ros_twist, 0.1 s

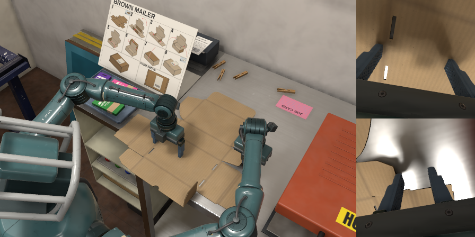R 592 -283 35, 14 -1 -99, 5 -100 2, 39. L 478 -13 15, 0 0 -100, 9 -100 0, 100. Base. Camera -92 -545 1041, 51 43 -75, 64 -76 0

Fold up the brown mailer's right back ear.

right_twist: {linear: {x: -0.003, y: 0.072, z: 0.088}, angular: {x: 0.00, y: 0.00, z: 0.00}}
right_gripper: {position: 0.040}
left_twist: {linear: {x: 0.000, y: 0.000, z: 0.000}, angular: {x: 0.00, y: 0.00, z: 0.00}}
left_gripper: {position: 0.100}
cmd_vel: {linear: {x: 0.000, y: 0.000}, angular: {z: 0.00}}
